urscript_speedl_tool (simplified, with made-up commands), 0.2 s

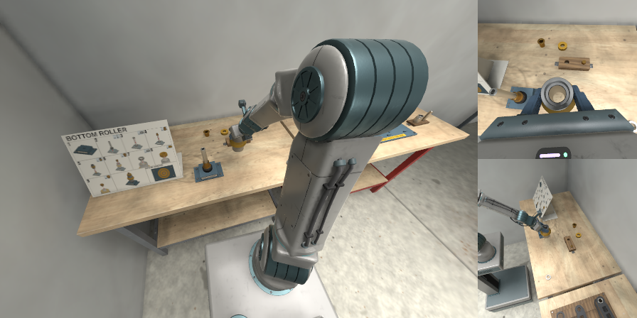R -4 478 566, -27 78 56, 90 0 43, 58. Base. Camera 699, 0 75 66, 100 0 0

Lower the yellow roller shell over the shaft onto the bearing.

speedl(in_tool([0.164, -0.171, -0.022, 0.11, 0.01, -0.11]), a=5)
rq_move(144)
set_base([0.000, 0.000, 0.00])
